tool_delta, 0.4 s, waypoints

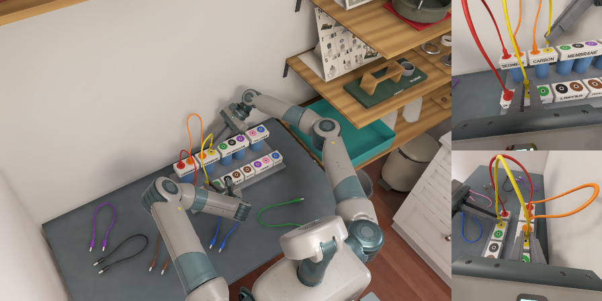R -8 1389 1135, -61 70 -37, -52 0 85, 13. L -22 1460 983, -46 49 74, 85 0 52, 13. Base. Camera 1559, 3 78 62, 100 -3 0

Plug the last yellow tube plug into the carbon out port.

R497500501500500500487 L496500502500500500488 B500500500
